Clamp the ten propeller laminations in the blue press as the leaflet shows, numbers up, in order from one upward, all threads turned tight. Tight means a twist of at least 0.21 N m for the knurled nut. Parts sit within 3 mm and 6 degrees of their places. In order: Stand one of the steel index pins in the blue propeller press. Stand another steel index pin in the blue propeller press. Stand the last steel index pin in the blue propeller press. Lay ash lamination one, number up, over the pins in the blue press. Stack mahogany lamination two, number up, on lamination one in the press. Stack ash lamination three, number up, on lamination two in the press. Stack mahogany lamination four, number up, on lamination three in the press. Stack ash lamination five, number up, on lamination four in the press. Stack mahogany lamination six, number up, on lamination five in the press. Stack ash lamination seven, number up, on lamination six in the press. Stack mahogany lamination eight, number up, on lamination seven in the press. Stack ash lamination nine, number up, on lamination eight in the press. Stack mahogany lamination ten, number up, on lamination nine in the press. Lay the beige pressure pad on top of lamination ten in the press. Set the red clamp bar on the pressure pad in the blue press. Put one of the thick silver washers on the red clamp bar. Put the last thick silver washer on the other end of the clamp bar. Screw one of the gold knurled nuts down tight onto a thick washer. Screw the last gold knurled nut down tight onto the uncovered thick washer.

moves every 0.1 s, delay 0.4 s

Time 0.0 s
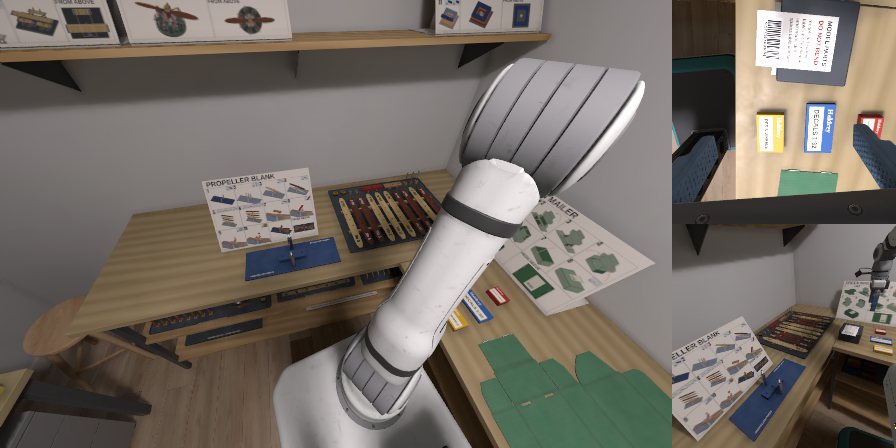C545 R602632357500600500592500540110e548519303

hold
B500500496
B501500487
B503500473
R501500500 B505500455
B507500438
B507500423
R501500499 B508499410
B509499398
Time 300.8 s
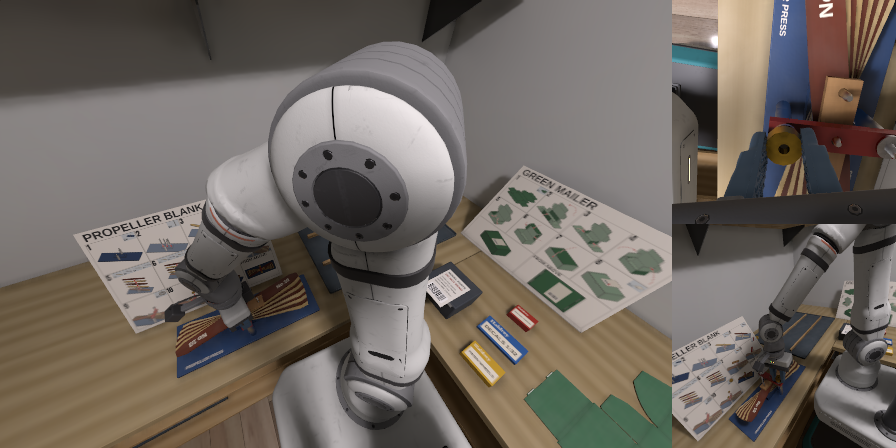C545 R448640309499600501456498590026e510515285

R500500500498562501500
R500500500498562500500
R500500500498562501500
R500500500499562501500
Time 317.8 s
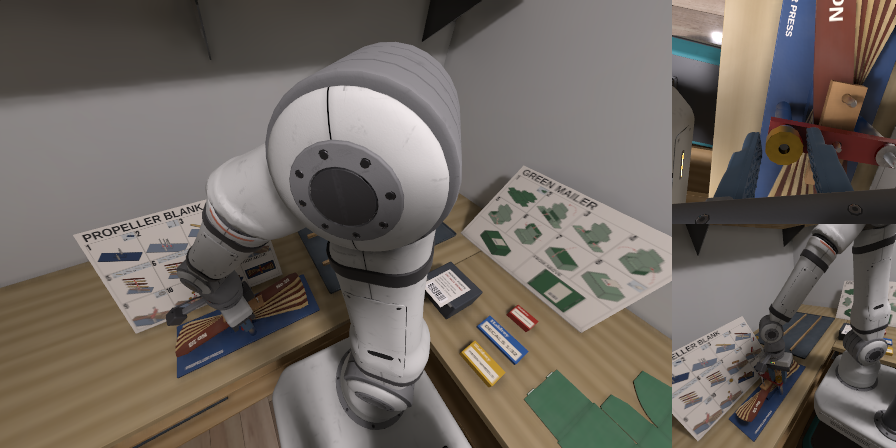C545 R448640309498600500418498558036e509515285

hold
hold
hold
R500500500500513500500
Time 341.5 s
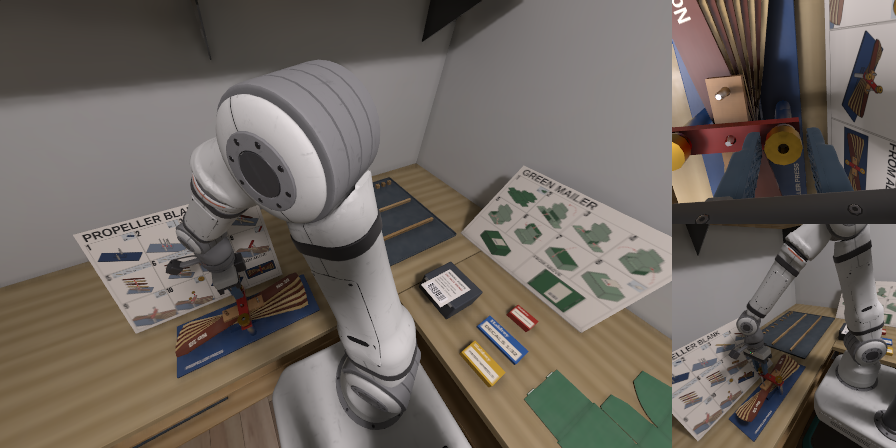C545 R437640330498600501438499578036e498519295

R500499500500492500500
hold
hold
hold
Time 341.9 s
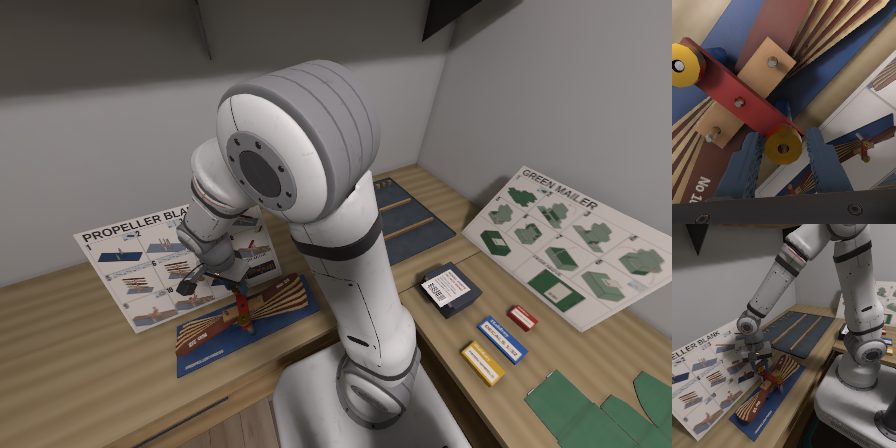C545 R437640330498600501403498524033e498519295

R500500500500513500500
R500500500500536500500
R500500500499554500500
R500500500499560500500
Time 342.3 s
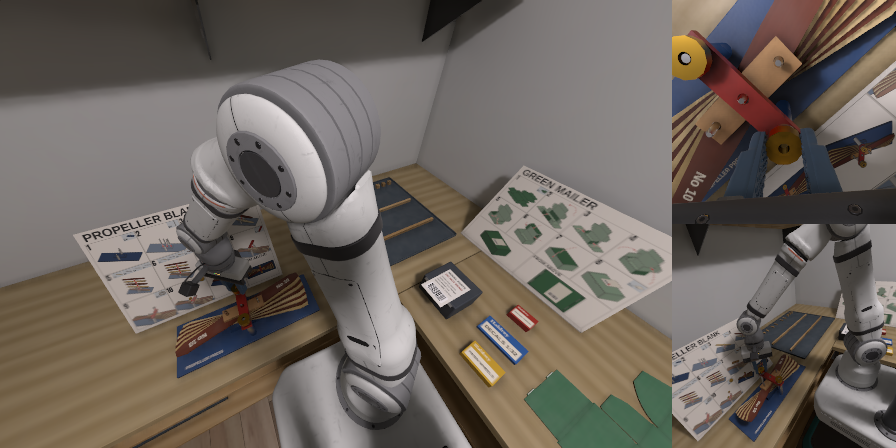C545 R437640330498600500403498523026e498519295

R500500500499561500500
R500500500499562501500
R500500500499562501500
R499500500499562501500
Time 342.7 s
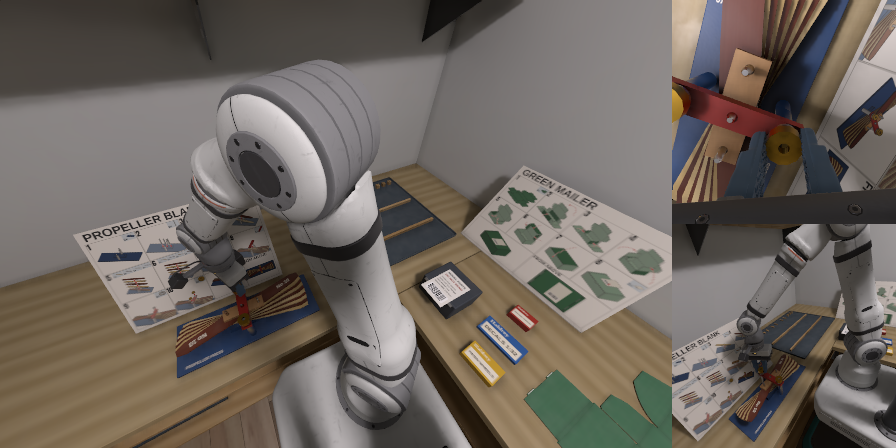C545 R437640330499600501434499576026e498519295

R499500501499562501500
R499500501498562501500
R499500501498562501500
R500500501499562501500
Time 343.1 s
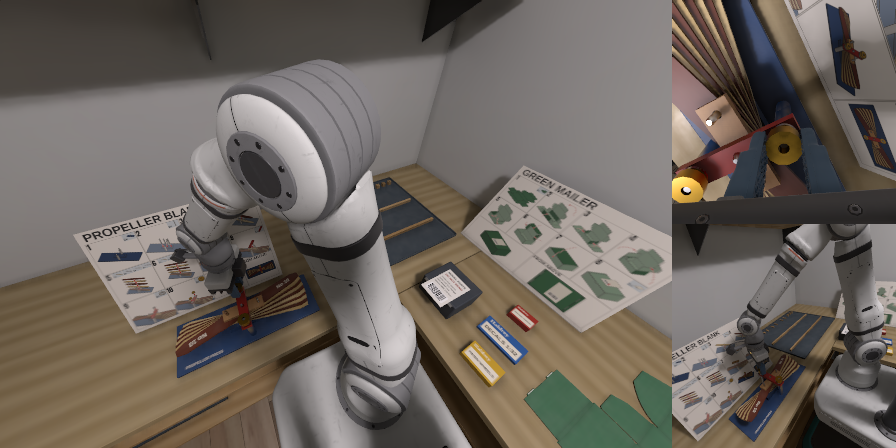C545 R437640330499600501514499599026e498519295

R500500501499562501500
R500500501499562501500
R500500501499562501500
R500500501499562501500
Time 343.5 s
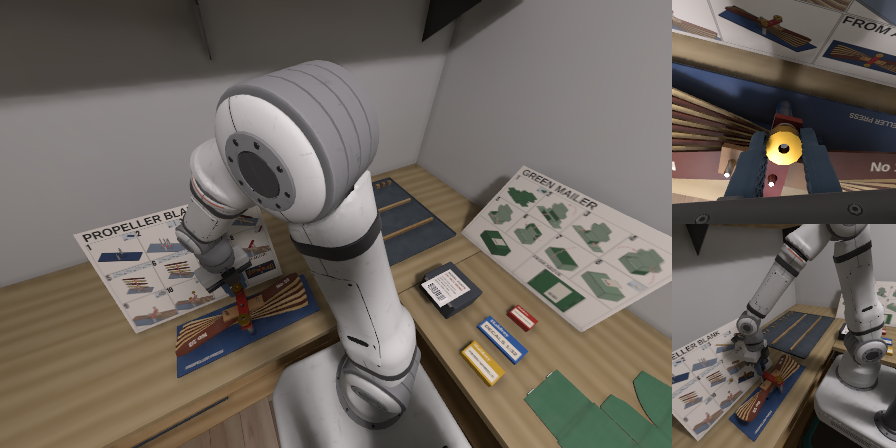C545 R437640330499600501584500555026e498519295

R500500501499562501500
R500500501499562501500
R500500501499562501500
R500500501500562501500
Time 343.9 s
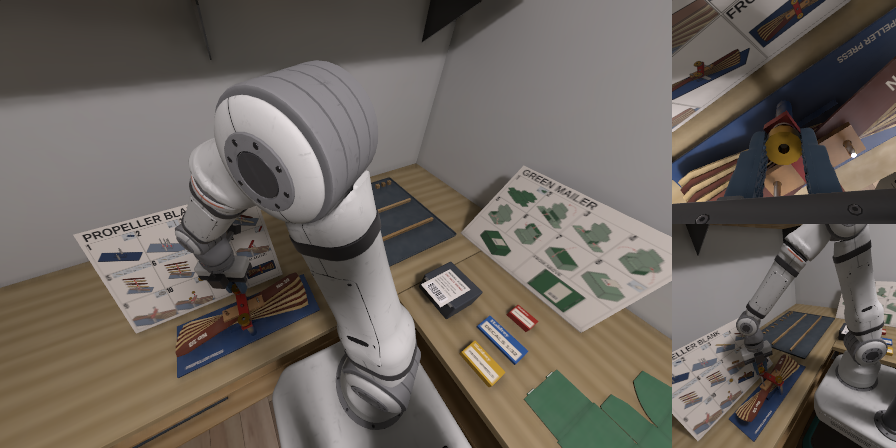C545 R437640329499600501593501463026e498519295

R500500501500562501500
R500500501499562501500
R500500501499549501500
R500500501500526501500
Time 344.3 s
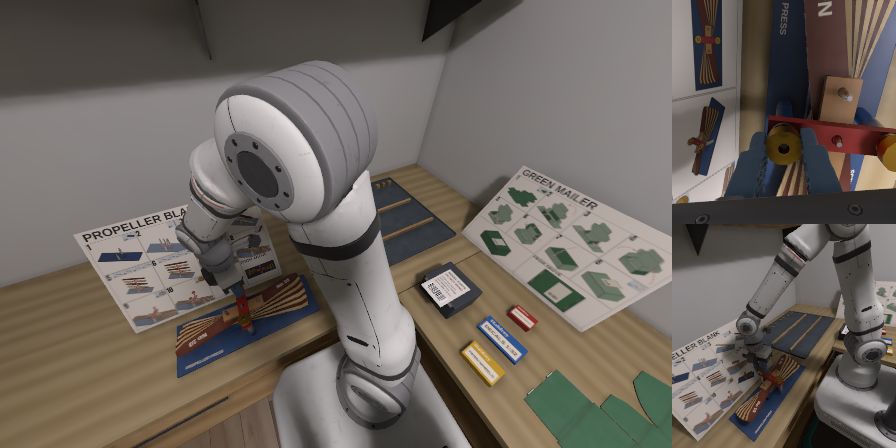C545 R437640330499600500543501410026e498519295

hold
hold
hold
R500500501500500500510
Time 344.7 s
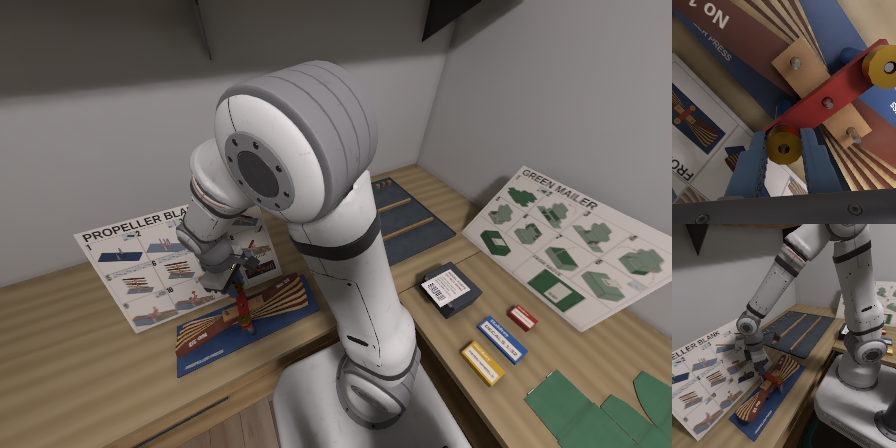C545 R437640330499600501478500402026e498519295

hold
hold
R501500500
R501500499500487501500
R500500499500464500500
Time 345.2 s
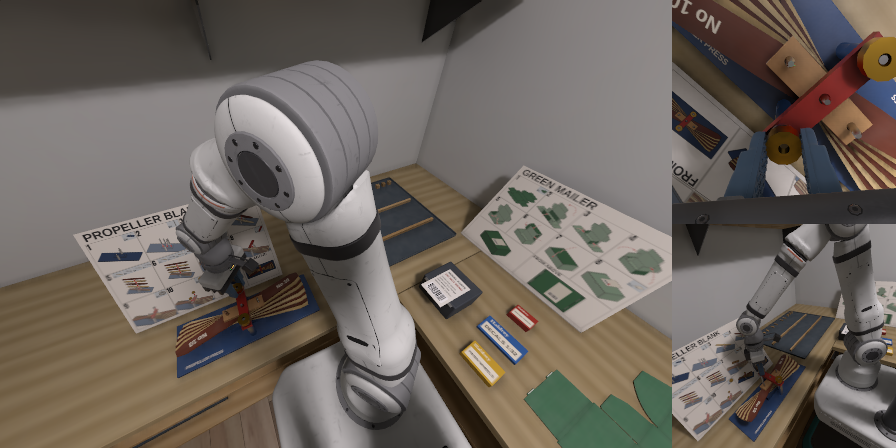C545 R437640330499600501478500402033e498519295

R500499500501446500500
R500499500501439500500
R500500500501438500500
R500500500501438500500
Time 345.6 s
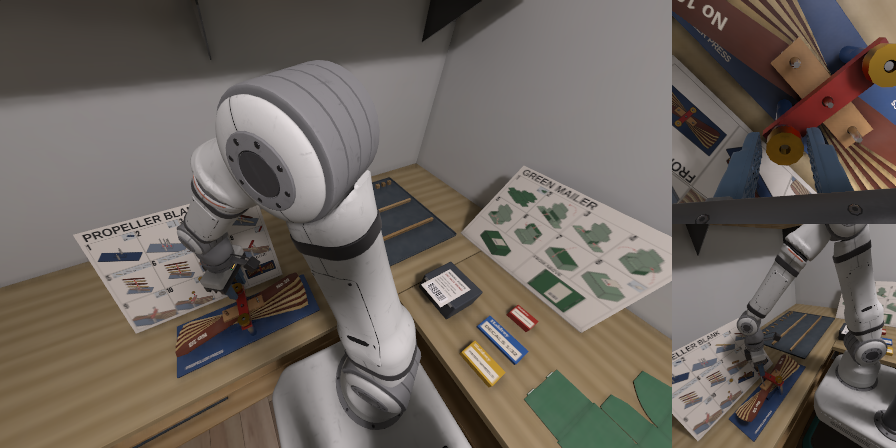C545 R437640330499600500509500400036e498519295

R500500500501438500500
R501500500501438500500
R500500500501438499500
R499500500501438499500
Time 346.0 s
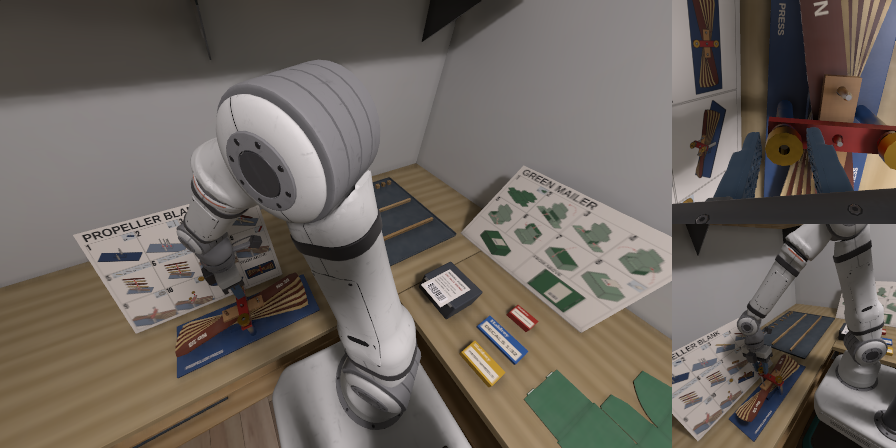C545 R437640330498600501574502433036e498519295

R500499500501438500500
R501500500500438500500
R500500500501438500500
R499500500501438500500
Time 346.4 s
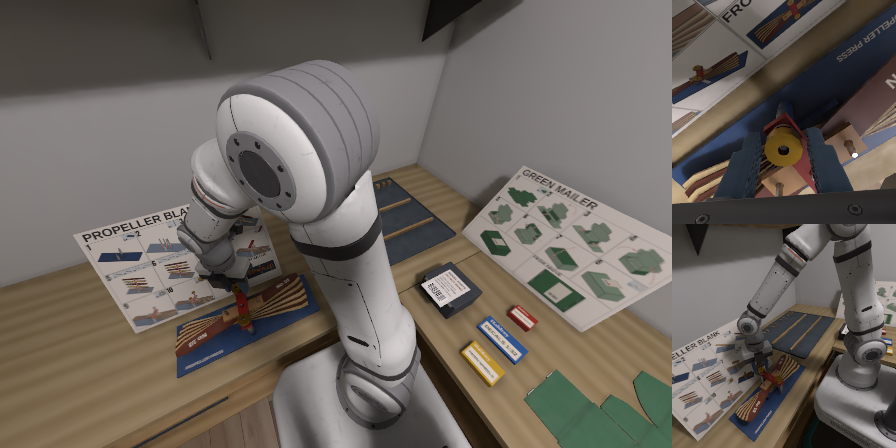C545 R437640330499600501599501512036e498519295

R500499500501438500500
R501499500501438499500
R500500500501438499500
R500500500501438500500
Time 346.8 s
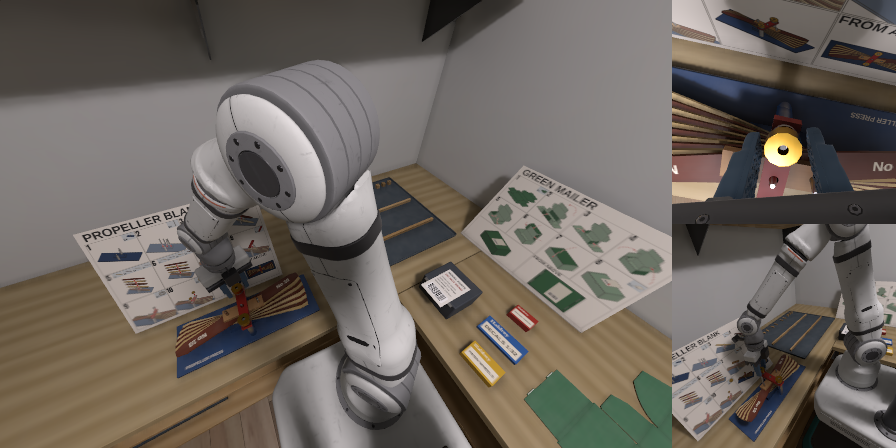C545 R437640330498600501556501583036e498519295

R500500500501438500500
R500500500501438500500
R500500500501438500500
R500500500501438500500
